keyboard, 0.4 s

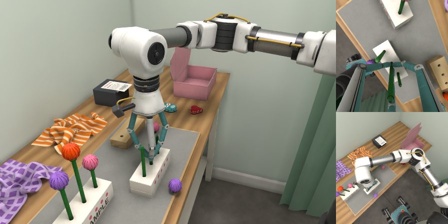R -52 452 529, -1 100 0, -18 0 98, 6, tips 0 -11 198, 7 4 198, -8 5 198. Camera 1362, 0 51 86, 100 1 0

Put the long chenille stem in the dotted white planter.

> z2 thumb 0 -2 0 index 0 1 0 middle 0 1 0
